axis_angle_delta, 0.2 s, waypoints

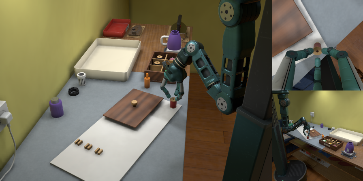R 315 42 871, 0 0 -100, -59 -81 0, 28, tips 0 -23 152, 19 11 152, -20 11 153. Base. Camera -535 822 1616, 70 -47 -53, -56 -83 -1

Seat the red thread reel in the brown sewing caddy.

position: 0.0 0.0 -0.8; rotation: -0.04 -0.99 0.11 0.1; gripper: 2.9; thumb: 0.0 0.1 0.0; index: 0.0 0.0 0.0; middle: 0.0 0.0 0.0
base: 0.0 0.0 0.0
